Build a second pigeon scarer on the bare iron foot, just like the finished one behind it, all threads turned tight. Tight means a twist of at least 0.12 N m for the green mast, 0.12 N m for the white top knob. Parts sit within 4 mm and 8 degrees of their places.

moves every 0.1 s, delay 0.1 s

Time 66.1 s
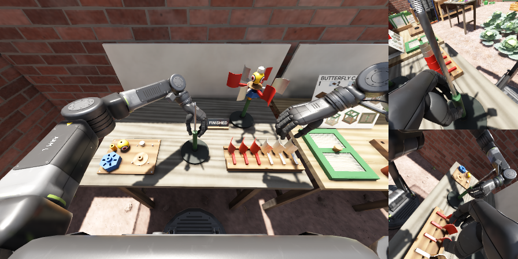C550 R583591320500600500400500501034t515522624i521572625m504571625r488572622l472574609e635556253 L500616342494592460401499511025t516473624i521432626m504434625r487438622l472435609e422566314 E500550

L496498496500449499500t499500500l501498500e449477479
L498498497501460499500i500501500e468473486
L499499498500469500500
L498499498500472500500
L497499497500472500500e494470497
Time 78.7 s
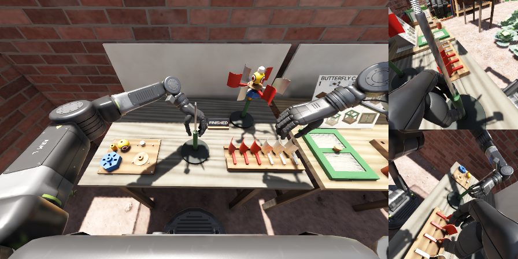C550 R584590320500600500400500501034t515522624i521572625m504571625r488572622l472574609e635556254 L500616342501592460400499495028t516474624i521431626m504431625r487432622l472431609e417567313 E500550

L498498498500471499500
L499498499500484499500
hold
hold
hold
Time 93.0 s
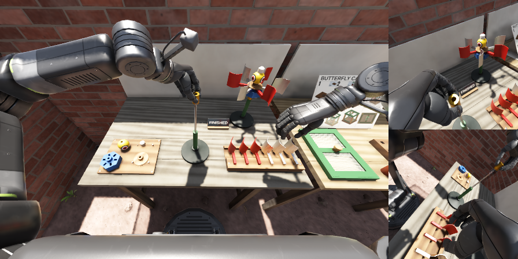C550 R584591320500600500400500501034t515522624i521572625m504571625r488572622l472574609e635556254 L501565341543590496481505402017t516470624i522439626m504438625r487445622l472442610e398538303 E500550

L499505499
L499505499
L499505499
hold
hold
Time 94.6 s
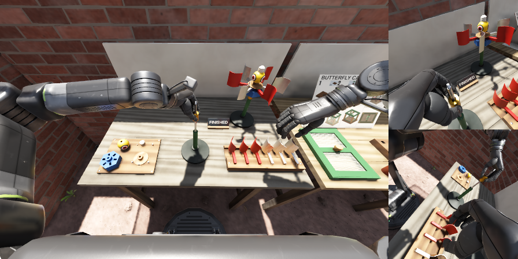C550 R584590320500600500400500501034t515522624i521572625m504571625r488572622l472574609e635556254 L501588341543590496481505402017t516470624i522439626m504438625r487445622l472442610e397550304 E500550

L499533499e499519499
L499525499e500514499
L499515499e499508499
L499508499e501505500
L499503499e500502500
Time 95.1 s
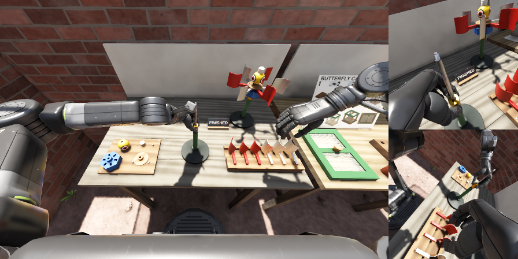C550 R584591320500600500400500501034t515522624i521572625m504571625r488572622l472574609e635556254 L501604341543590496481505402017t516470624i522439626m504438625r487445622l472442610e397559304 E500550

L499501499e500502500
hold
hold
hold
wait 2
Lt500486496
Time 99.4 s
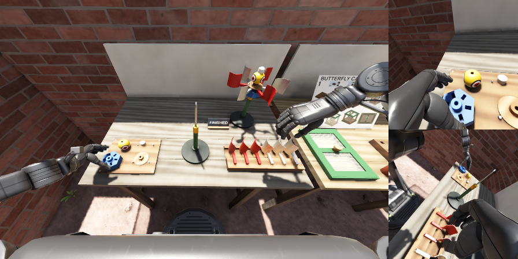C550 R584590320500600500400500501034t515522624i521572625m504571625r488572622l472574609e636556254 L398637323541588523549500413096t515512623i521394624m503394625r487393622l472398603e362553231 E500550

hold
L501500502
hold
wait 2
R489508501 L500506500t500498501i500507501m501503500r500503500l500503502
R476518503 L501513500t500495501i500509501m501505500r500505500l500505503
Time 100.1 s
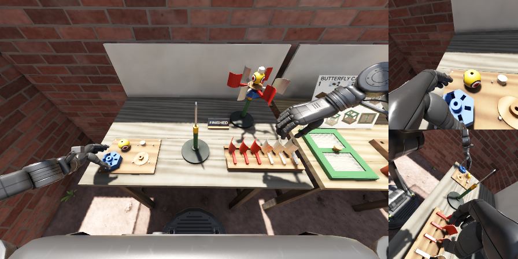C550 R584590320500600500400500501034t515522624i521572625m504571625r488572622l472574609e636556254 L398637324541588523549500413096t515512623i521394624m503394625r487393622l472398603e362553232 E500550

R459530504 L501518500i500508501m500505500
R449537506 L501518500499500500500t500493501i500506500m500505500r500504500l500504502
R443542506 L500514500i500505500m500505500r500504500l500505502
R443544506 L500510500i500505500m500505500r500504500
R450547504 Li500505500m500505500r500504500l500504501
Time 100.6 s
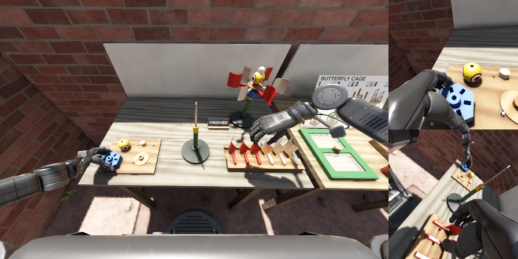C550 R563606322501600499400501501034t515522624i521572625m504571625r488572622l472574609e633562263 L399644323541588522549500413086t515505624i521407625m504402625r488401622l472406608e362554236 E500550

R460551503e485524523 L500502500t500504499i500501500m500505500r500504500l500505501
R476555502e488522514 Li500499500m500505500r500505500l500508501
R489555501e492519506 Lm500505500r500505500l500508501
R498547500e495516501 Lm500505500r499505500l500506500
R501535500 Lm500505500r499506500l500505500
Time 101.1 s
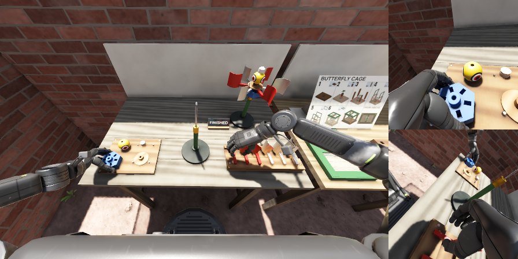C550 R549630323501600499400501501034t515522624i521572625m504571625r488572622l472574609e627573272 L399645324541589523549500413085t515508624i521408625m504409625r488405621l472417609e363555237 E500550

R501519500 Lt500491502i500505501m500502500r499508500l500494500
Lt500482503i500509501m500504500
Lt500475502i500512500m500506499
Lr500504501
R501499500500499500500 Li500512500m500507499r500505501l500501500
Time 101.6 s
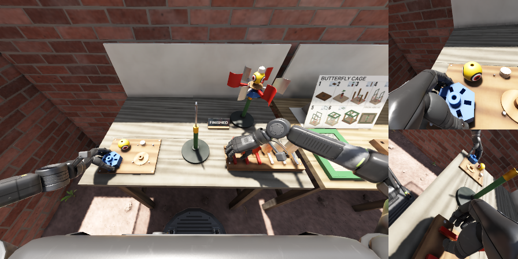C550 R549637323500600500400500501034t515522624i521572625m504571625r488572622l472574609e626576272 L399645324541589523549500413076t515501626i521410626m504410625r487410621l472412609e362555236 E500550

L501499500t500482501
L501495500m500508500r500505500
L501489500500500499500r500504500
R500500500 L501477500
L503465500
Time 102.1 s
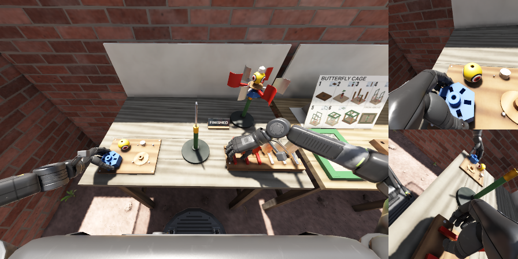C550 R549637323500600500400500500034t515522624i521572625m504571625r488572622l472574609e626576272 L399643323541588523549500413076t516501625i521410626m504410625r487410622l472413609e363554235 E500550

L511451502
L522443504
L537444506
L548450508
L556454510
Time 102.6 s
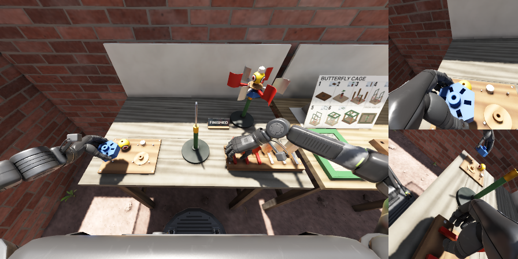C550 R549637324500600500400500500034t515522624i521572625m504571625r488572622l472574609e626576272 L407620325541588523549500413076t516501625i521411626m504410625r487410622l472413609e363551228 E500550

L556455511
L556456510
L555456509
L556456509e508498564
L555456509
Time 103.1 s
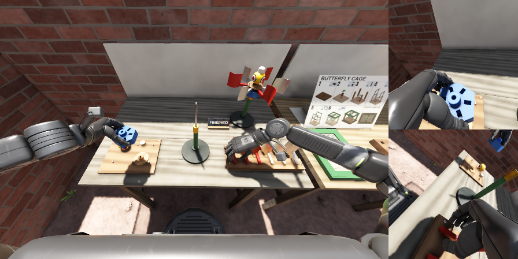C550 R549637323500600500400500500034t515522624i521572625m504571625r488572622l472574609e626576272 L433600329541588523549500413075t516501625i521411626m504410625r487410622l472413609e363554245 E500550

L555456510
L556456509
L556456509e535477569
L556455509e543472565
L556455509e547468558
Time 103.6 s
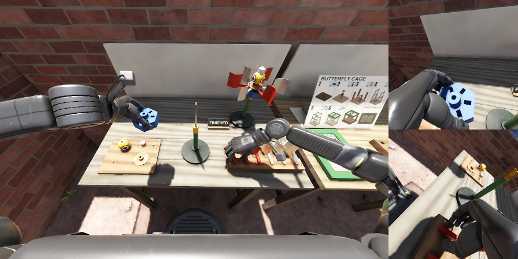C550 R549638323500600500400500500034t515522624i521572625m504571625r488572622l472574609e626576272 L459580334541588523549500413075t516501625i521411626m504410625r487410622l472413609e373548278 E500550

L555456509t499482501e550468550
L557459509e556469545
L560466509e558470539
L564479509
L563492509
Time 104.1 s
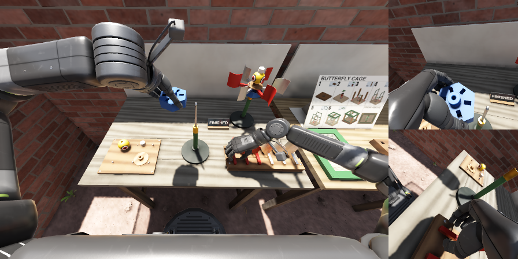C550 R549638323500600500400500500034t515522624i521572625m504571625r488572622l472574609e626576272 L485562338541588522549499413076t515501625i521411626m504410625r487410622l472413609e398533301 E500550

L546505506
L524512503
L506510500
hold
hold
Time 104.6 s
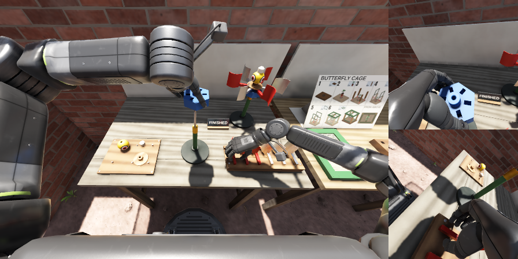C550 R549638323500600500400500500034t515522624i521572625m504571625r488572622l472574609e625576272 L501565341541588523549500413076t515501625i521411626m504410626r487410622l472413609e415531310 E500550

L499499499
hold
hold
hold
R499498498 L497498497
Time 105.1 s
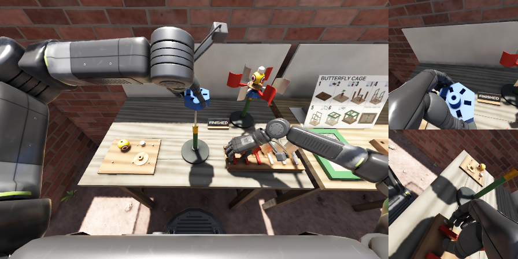C550 R549638323500600500400500500034t515522624i521572625m504571625r488572622l472574609e625576272 L501565341541588523549500413076t515501625i521411626m504410626r487410622l472413609e416531311 E500550

hold
hold
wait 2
L498499499500500501500
L497499501500499502500
L497500501500499503500
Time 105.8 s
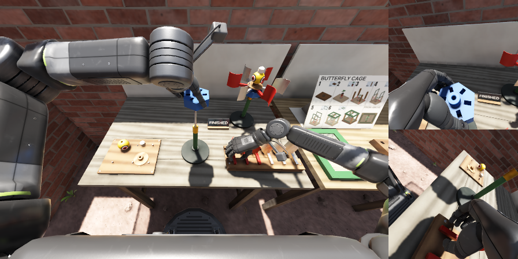C550 R549638323500600500400500500034t515522624i521572625m504571625r488572622l472574609e626576272 L501565341541588523549500413076t515501625i521411626m504410626r487410622l472413609e415531310 E500550

L498502500
L498504499
L498504499
L498504499
L499505499
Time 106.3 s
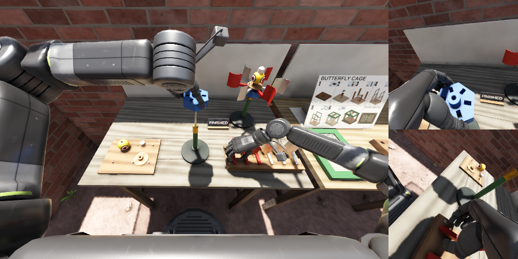C550 R549638323500600500400500500034t515522624i521572625m504571625r488572622l472574609e625576272 L500566341538590523550501413076t515501625i521411626m504410626r487410622l472413609e416532311 E500550

L499505498
L499505498
L498503498
L498501499
hold
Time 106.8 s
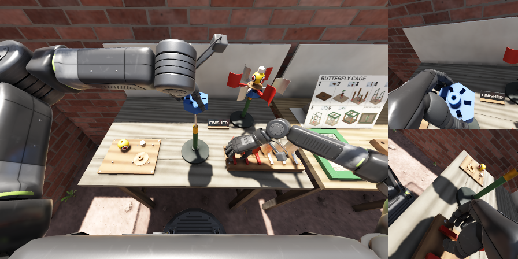C550 R549638323500600500400500500034t515522624i521572625m504571625r488572622l472574609e626576272 L500569341538590523550501413076t515501625i521411626m504410626r487410622l472413609e416533311 E500550

hold
L499504499
L499510499e499504501
L499518498e499508502
L498523498e499510502
L498530499e499516503
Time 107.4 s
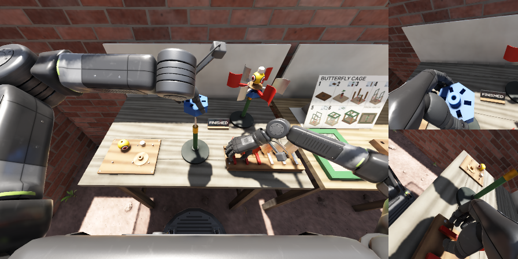C550 R549638323500600500400500500034t515522624i521572625m504571625r488572622l472574609e626576272 L500573341538590523550501413076t515501625i521411626m504411626r487410622l472413609e416535312 E500550

L498535499e500518503
L499538499
L499537498i499511500m501506499r501504500
L499532498
L499524498
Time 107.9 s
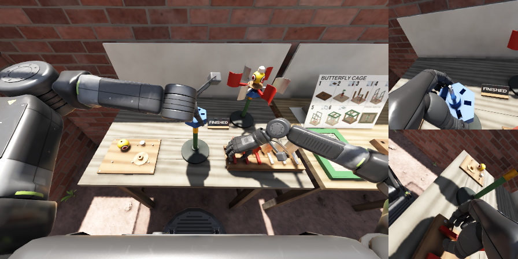C550 R549637323500600500400500500034t515522624i521572625m504571625r488572622l472574609e626576272 L500588341538590523550501413076t515501625i521411626m504411625r488410622l472413609e416543313 E500550

L499514499
L498507499
L498503499
hold
L499500499
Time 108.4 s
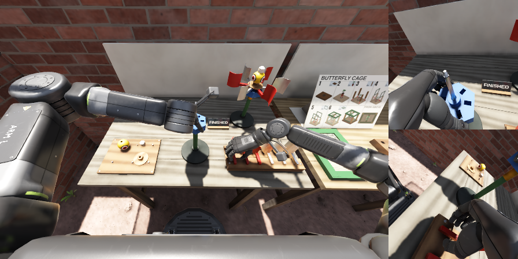C550 R549637323500600500400500500034t515522624i521572625m504571625r488572622l472574609e626576272 L500596341538590523550501413076t515501625i521411626m504411625r488410622l472413609e416548314 E500550

hold
hold
R498503499500501500500t500505500i500495500m500495500r500495500l500495500 Lt500491501i500505500m500503500r500502500
R497507499 L498499498t499500500i500501500m500501500r500500501
R497511499i500495500m500495500r500495500l500495500 Lt500501500i500499500m500499500r500499500l500499500
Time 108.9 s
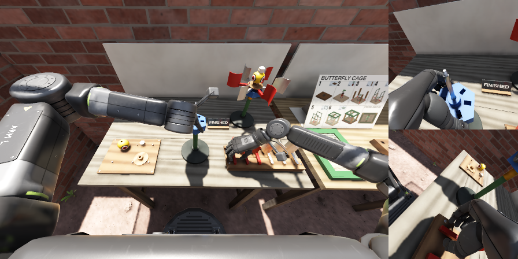C550 R549638323500600500400500501030t515524624i521569626m504569625r488569622l472571609e626576272 L500596341538590523550501413077t515502625i521411626m504410625r488410622l472413609e417548314 E500550

R498511499t500504500i500495500m500495500r500495500l500495500 L498498498t500501500i500498500m500498500r500498500l500498500
R498509499i500495500m500495500r500495500l500495500 L497497498t500501500i500498500m500497500r500497500
R498505499t500504500i500495500m500495500r500495500l500495500 L496496498t500502500i500497500m500497500r500497500l500498500
Rt500504500i500494500m500495500r500495500l500495500 L492492496t500506499i500493501m500490500r500490500l500492497
R499500499t500504500i500495500m500495500r500495500l500495500 L488488493t500506499r500490500l500489495e489489495
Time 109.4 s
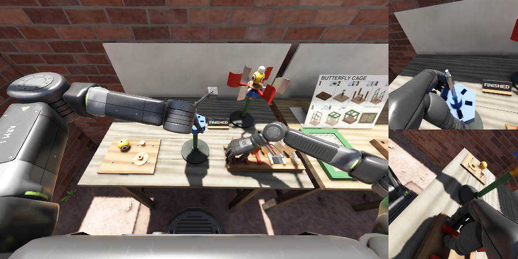C550 R548642323500600500400500501017t515530624i521562626m504561625r488562622l472563609e625578272 L500596341538590523550501413084t515506625i521407626m504407625r488407622l472410609e416548313 E500550

Rt500504500i500494500m500495500r500495500l500495500 L481480488t500503499i500493499l500490495
Rt500504500i500493499m500495500r500494500l500494500 L473475485500501501500l500494497
Rt500499500i500493499m500500499r500494500l500494500 L461471483498502503500t500498501
Rt500506498i500495498m500498499r500494500l501495500 L450474484496504506500
Rt501520493i499489496m500495498r500497499 L440482488495505509500e447488463
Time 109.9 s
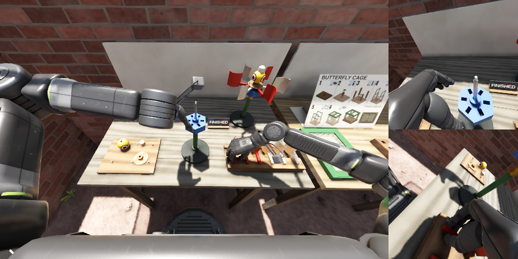C550 R548641323500600500400500501010t516532625i521556626m504557625r487554622l472555609e625578272 L488585335537591521548501412094t515509624i521402627m504399625r488397622l472400605e406541308 E500550

Rt503532486i498483492m500491496r501495498 L436492491494506511500e445493457
Rt504535484i498481492r501494497l500499500 L435500494494506512500e449499454
R500499499i499480491m501491496 L435506495493507513500e452505451
R500495500t504534484l500499500 L437514495494506512500e458511451
R500488500 L441524495495505511500e464516453
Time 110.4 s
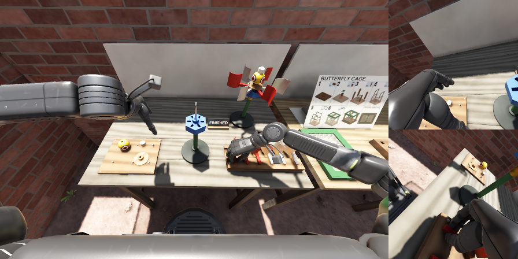C550 R548642323500600500400500501006t516535624i522556626m504555625r487553622l473552609e625579272 L458585332521597509539500408093t515508624i521402627m504399625r488397622l472400605e382540289 E500550

R501476499l499498499 L452538495496505510500e473519462
R501463499 L463549495497505509500
R499449500500499500500 L474558496498503506500
R495438505500498501500 L480562496
R484437516500496501500 L483564497
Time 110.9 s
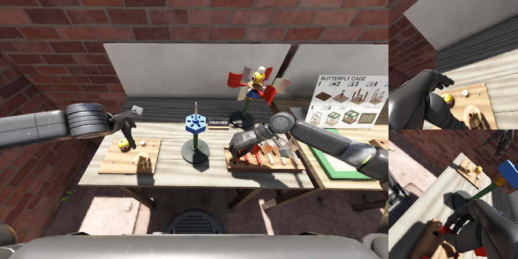C550 R548627324500600500400500501006t517533625i527554625m504554625r487552622l474551609e626574272 L438606330509600503533500406093t515508624i521402627m504399625r488397622l472400604e370549272 E500550

R473443528500494500500e478490541 L484564497
R463452538500491500500e465492554 L488561498
R459458542500489500500e457490557 L492554499
R456461544500488500500 L497543499
R457461543500489500500i493481490l500499500 L499530499
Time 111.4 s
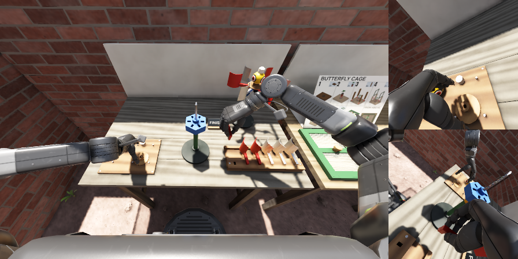C550 R534604338499600500401499488006t517533625i527554625m504554625r487552622l474551609e616569290 L432634328509600502533499406093t515508624i521402627m504399625r488397622l472400604e370559269 E500550

R457460543500489500500 L501515499
R457461540500488501500 L501505499
R451465533501482501500
R445470521501477501500
R442482500501472501500
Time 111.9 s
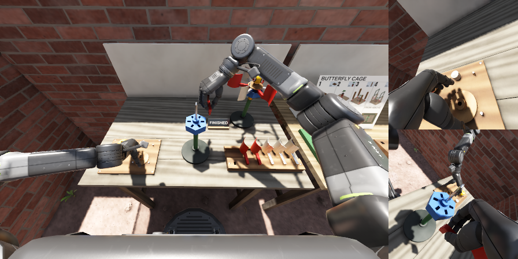C550 R513586356499600499406498465005t517535624i520557626m504554625r488550621l474550609e587561312 L432640328509600503533500406093t515508624i521402627m504399625r488397622l472400604e371563270 E500550

R447493482500472501500e442490513
R468502474500479501500e472498505
R492505478t501533484i500478491l499500500
R506504487501497501500
R506502494
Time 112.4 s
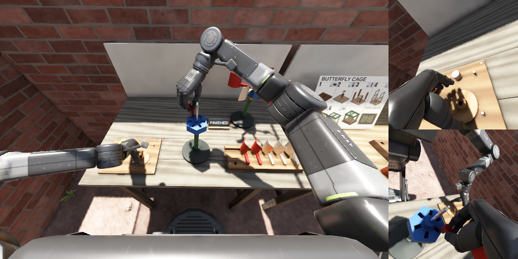C550 R497585350498600499422498438005t517536624i518558626m504554625r488550621l473550609e567557318 L433640328509600503533500406093t515508624i521402627m504399625r488397622l472400604e372563270 E500550

hold
Rt499531484i503476489m501491495r500499500
hold
R501499499499497500500
R502499499496492500500
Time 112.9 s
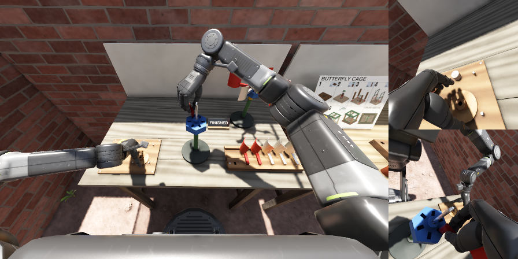C550 R497585349498600499422498437005t517536624i519558626m505554625r487550621l473550609e568558317 L433640328509600503533500406093t515508624i521402627m504399625r488397622l472400604e371563270 E500550

R501499499495488500500
R500499499494486500500
R500500499495488500500t498532484m500491495r501496498e478492502
R500502499
R501504499e498493500
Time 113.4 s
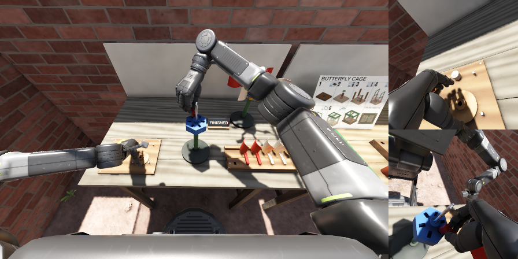C550 R497585349499600490435492425005t517536624i520557626m505554625r488550622l473550609e560556318 L433640328509600503533500406093t515508624i521402627m504399625r488397622l472400604e371563270 E500550

R502506499e501498500
R503506499501500500500
R502506499
R501506499
R501506499t497532484r500497499
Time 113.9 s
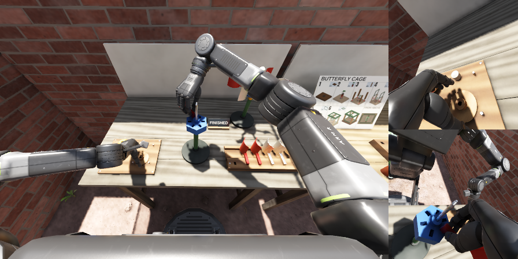C550 R497589349499600491435492424005t517536624i520558626m505554625r488550621l473550609e560555318 L433640328509600503533500406093t515508624i521402627m504399625r488397622l472400604e371563271 E500550

R501506499
R501506499
R502505499
hold
hold
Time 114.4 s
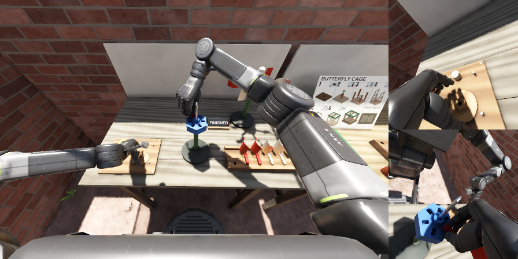C550 R497591349499600491435492424005t517536624i520558626m505554625r487550622l473550609e560557318 L433640328509600503533500406093t515508624i521402627m504399625r488397622l472400604e371563271 E500550

Rt497531485r501496498
hold
Rt497524490i500482493m500493496r501497499 Lt500497500i500497499m500503500r500502500l500503501
R501499499t498509497i500494498m500498499r500499500 Lt500491500i500502499m500508500r500507500l500507503
R501498499t500499500i500501500m500501500r500501500 Lt500488500i500506499m500512500r500511500l500511504
Rt500499500i500501500m500501500r500502500l500502500 Lt500489500m500512500r500511500l500512502
R501498499t500499500i500501500m500502500r500502500l500503500 Lt500488500i500503498m500512500r500511500l499510500
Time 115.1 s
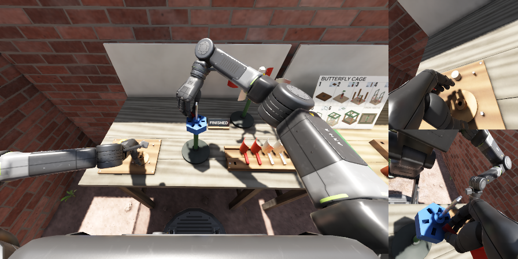C550 R497591349499600491435492424009t517534624i520560627m504556625r487551622l473550609e560557318 L433640328509600503533500406075t515498624i521408627m504408625r488406622l473412610e371563271 E500550

R501497499t499498500i500502500m500502500r500503500l500504500 Lt500488500i500506499m500512500r500511500
R501494499t499495500i500506499m500506500r500507500l500506500 Li500510500m500505500r500511500
R501487499t498490500i500511498m500511500r500513500l499516500 Lt500497500i500511500m500505500r500505500
R501478498t499490500i501510499m500513500r500517500l499514501 Lt500502500i500504500m500501500r500504500
R501465498t499493500i501506500l500513500 Lt500492499i500501499m500504499
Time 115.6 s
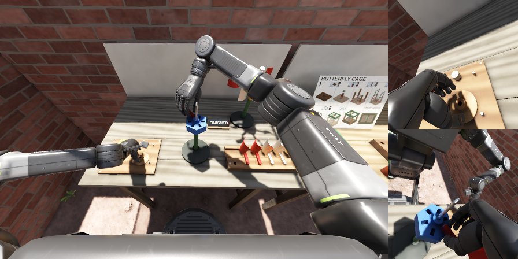C550 R497589349499600491435492424025t516527624i520568625m504565625r487562622l472563609e560556318 L433640328509600503533500406051t515485625i521419626m504421625r488420622l472420609e371563270 E500550

R503454498500501500500t499497500l500508500e498469500 Lt500499500i500502500m500501500e500500500
R512446495501506500500e514467498 Lt500492499i500506499m500503499
R525448490501514500500l500502500e538472495 Lt500502500i500503500m499500500
R543466484502522500500e569490488 Le501498502
R558486479503529499500e587502479 Lm500499501
